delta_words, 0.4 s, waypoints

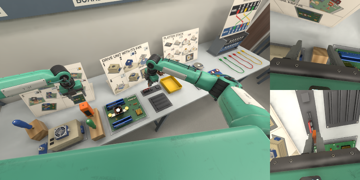R 111 611 495, 1 100 -1, 43 -1 -90, 8. L -371 583 368, -1 100 0, 90 1 43, 70. Base. Camera 1581, 0 81 59, 100 0 0

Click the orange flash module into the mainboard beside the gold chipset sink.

R left 72 down 30 near 75 tipaway 0 close 8 L left 1 tipaway 0 B501500500
